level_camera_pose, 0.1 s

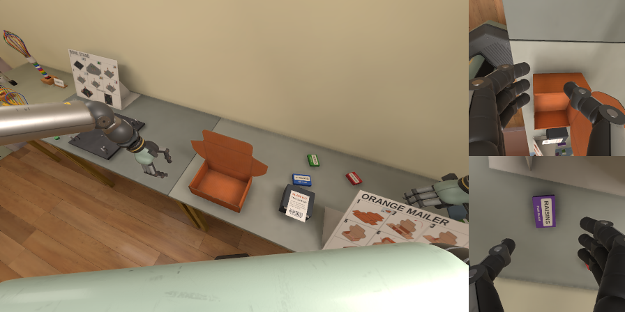R 701 616 221, 1 100 1, -99 0 12, 83, tips 0 -51 145, 23 49 147, 0 49 147, -23 50 146. L -294 611 382, 29 96 3, 38 -14 91, 43, tips 0 31 145, 23 -30 147, 0 -30 147, -23 -30 147. Base. Head -5 54. Camera 765, 0 81 58, 100 0 0
R675654305501600501401500512083t500500500i500500500m500500500r500500500 L426653346529596503538486591043t500500500i500500500m500500500r500500500 B500500500 E500500

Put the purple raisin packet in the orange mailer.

R677655303501600501401501512083 L426653346529596503538486591044
